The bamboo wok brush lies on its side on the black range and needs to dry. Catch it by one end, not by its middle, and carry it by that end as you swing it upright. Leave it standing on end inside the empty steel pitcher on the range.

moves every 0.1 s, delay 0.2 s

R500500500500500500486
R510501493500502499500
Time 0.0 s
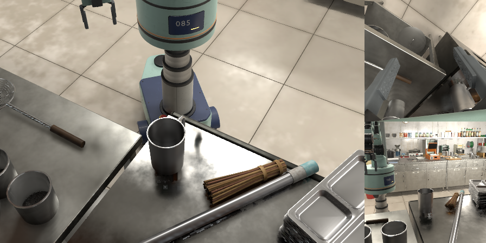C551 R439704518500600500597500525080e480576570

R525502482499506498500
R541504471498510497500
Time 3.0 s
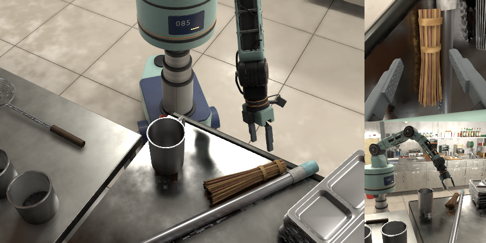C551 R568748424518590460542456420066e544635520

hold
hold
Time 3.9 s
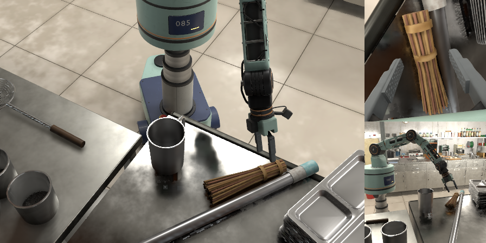C551 R570754420517588456532453418066e547644518

R504521491
R503515493
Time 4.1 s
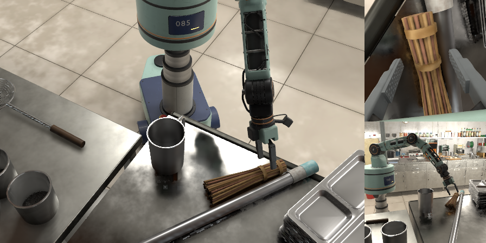C551 R571761417517588457533453418066e547652517

hold
hold
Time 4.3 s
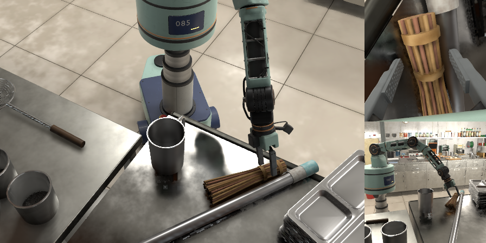C551 R572765415517588457533453418066e547656516

R500501500
hold
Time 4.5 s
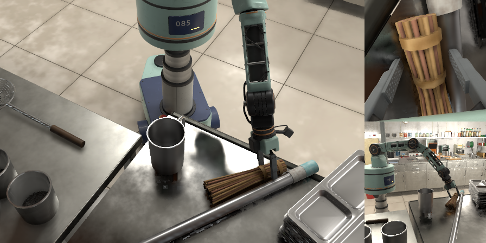C551 R572766415517588456533453418066e547657516

hold
R500500500500500500460
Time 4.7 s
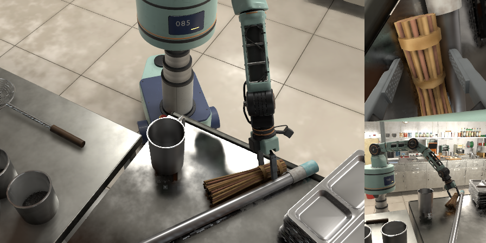C551 R572766415517588456533453418066e547657516

R500500500500500500460
R500500500500500500460
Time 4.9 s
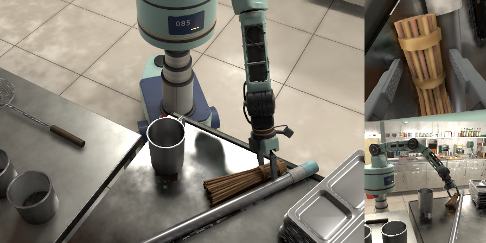C551 R572766415517588456533453418066e547657516

R500500500499500500460
R500500500499500500490
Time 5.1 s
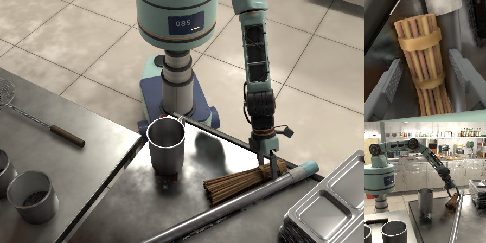C551 R572766414517588457533453418058e547657516

R500500501500500500490
R501500502500500500490
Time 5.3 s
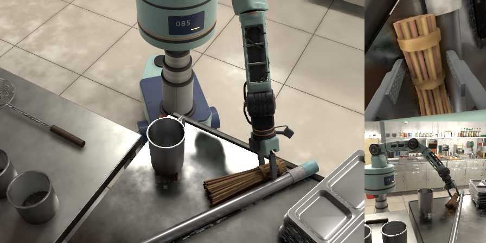C551 R572766414517588456533453418057e547657516

R500500501
R498500499
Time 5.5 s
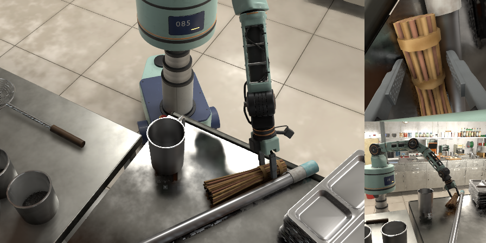C551 R573766415517588456533453418057e548657516

hold
R498500499
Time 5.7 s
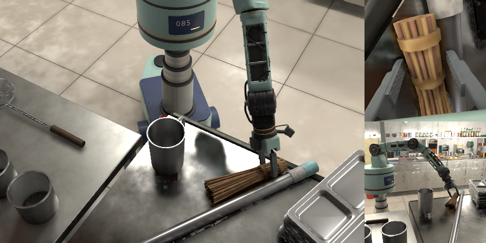C551 R573766415517588456533453418057e548657516

hold
hold
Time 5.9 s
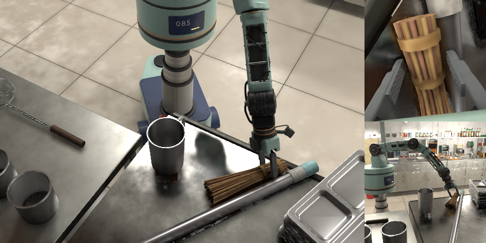C551 R572766415517588456533453418057e547657516

R502500500
hold
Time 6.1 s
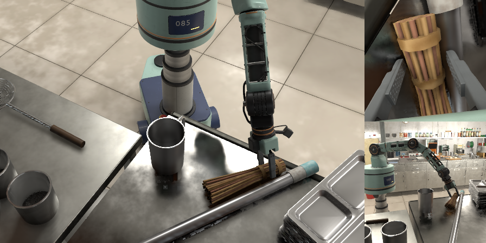C551 R571766415517588456532453418057e547657516

hold
hold
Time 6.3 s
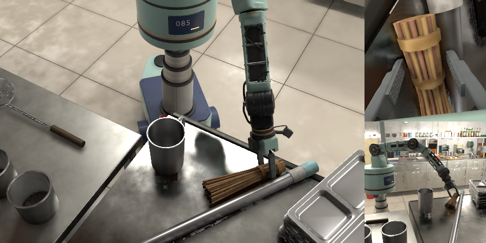C551 R571766415517588456532453418057e547657516

R500491499502500495500
R498482499504500490500
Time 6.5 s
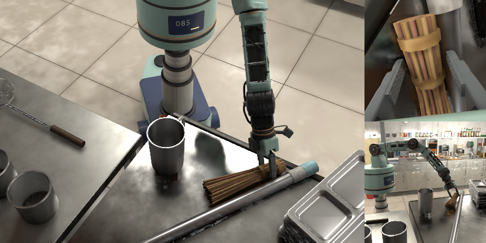C551 R572766415517588456533453418057e547658516

R494470498506500485500
R491464498507499482500
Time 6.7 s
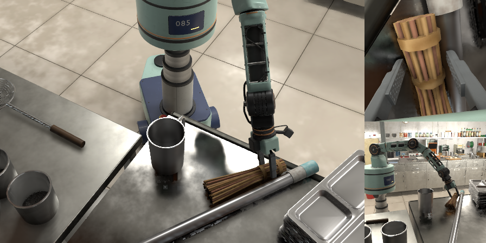C551 R572765415520588457531453417057e544655515

R490460496508500479500
R487459494508500479500
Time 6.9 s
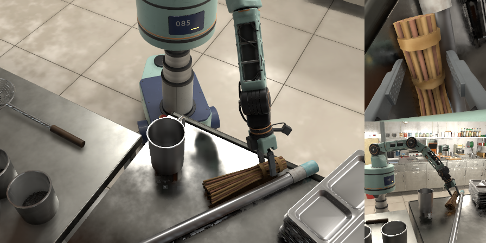C551 R571760414528588461527454415057e536650512

R484460493508500479500
R482461492508499479500
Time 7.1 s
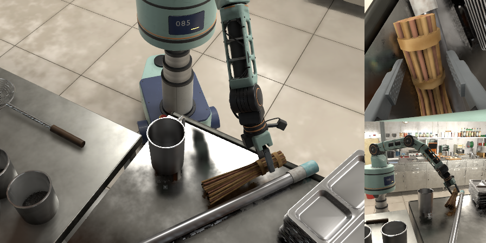C551 R569753414540585465521455413057e527647510

R480463491508499479500
R477464491508500479500
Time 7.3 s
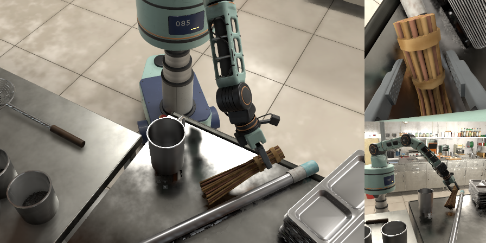C551 R566746412550581470515457411057e519646509

R475465490508500479500
R474462489508501479500
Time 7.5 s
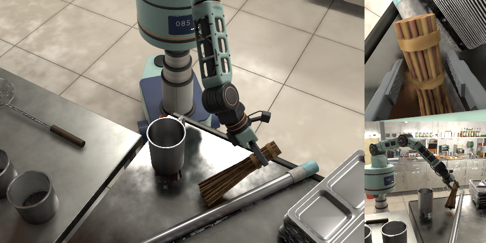C551 R563740411561575474510460409057e511648507

R475453489508501480500
R478443490507502482500
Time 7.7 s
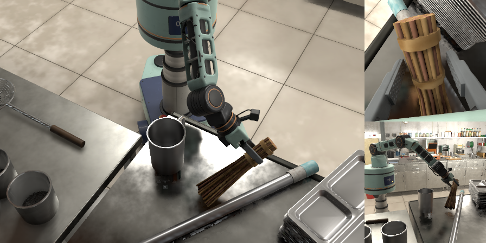C551 R558733409570567478504464407057e505651506

R479437491505503485500
R478435493504504486500
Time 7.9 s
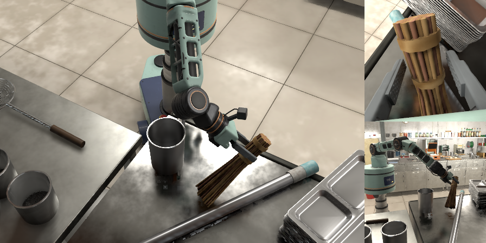C551 R554725407578559480499469405057e500653506

R475436495504505486500
R471438499505505485500
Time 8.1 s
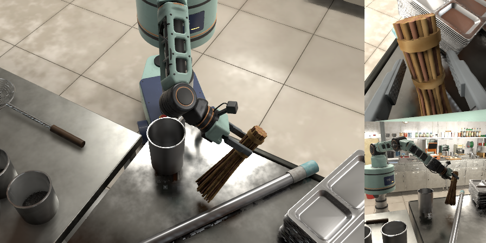C551 R550713405583552480494473404057e496650506

R467440503505506484500
R462442507504506484500e471469513
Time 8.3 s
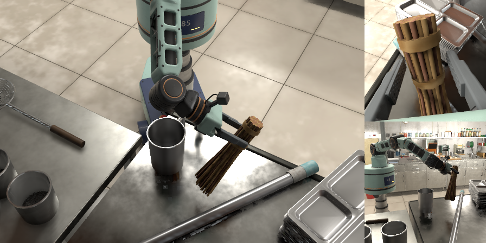C551 R545702404587545479489476404057e491646508

R460448511504507484500
R457455515504507484500
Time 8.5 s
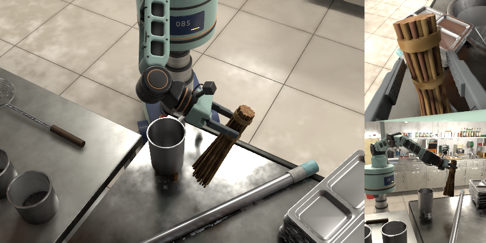C551 R538691405590536476482481403057e485640510

R453465520503507484500
R449473525503507484500
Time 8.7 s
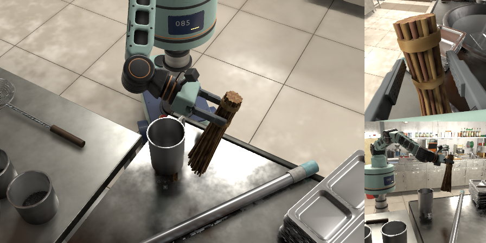C551 R531681407592528473476485404057e479634514

R447483530502508485500
R447491532502508486500
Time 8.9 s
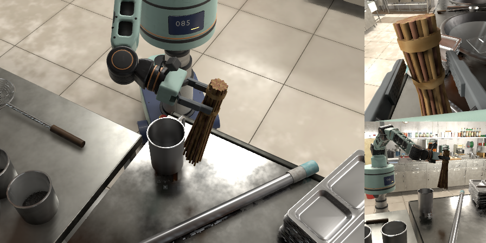C551 R522675410593519469470490405057e472628518

R450499532501507489500
R458504531501506492500
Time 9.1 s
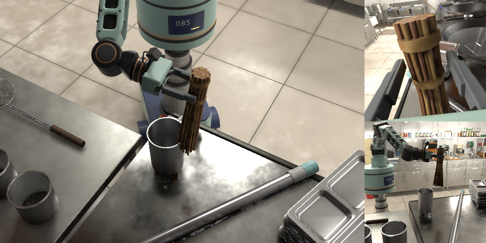C551 R513672416593510464465495407057e464624523

R470506525500505495500
R480506518500504497500
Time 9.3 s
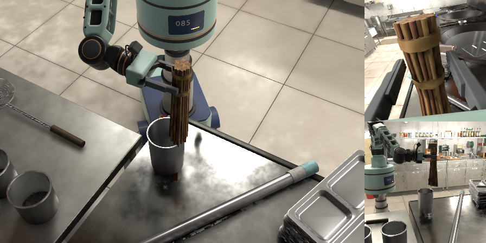C551 R503672422591504460460498408057e458621528

R489504510
R495502505500500499500
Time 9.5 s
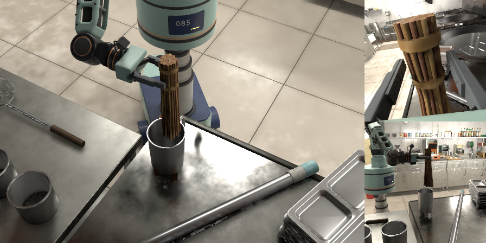C551 R498674427590501457457499410057e455620531

hold
hold
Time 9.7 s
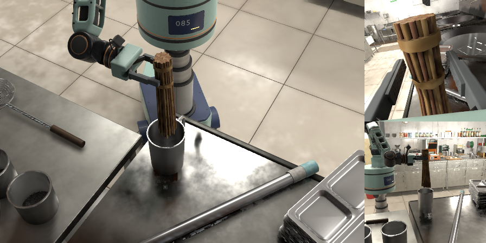C551 R496674428590501456456500410057e454620531

hold
hold
